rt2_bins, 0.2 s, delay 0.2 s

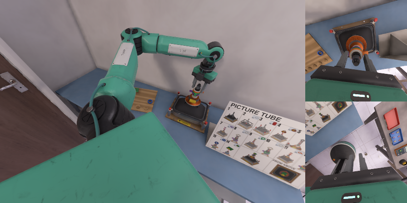R 454 -292 339, 1 0 -100, 17 -99 0, 18. L 570 335 252, 0 1 -100, 13 -99 -1, 50. Base. Head 59 47. Camera 96 68 643, 35 59 -73, 86 -52 0

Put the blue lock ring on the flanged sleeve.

0 128 128 128 128 128 128 213 127 129 156 128 128 128 140 128 128 128 128 128
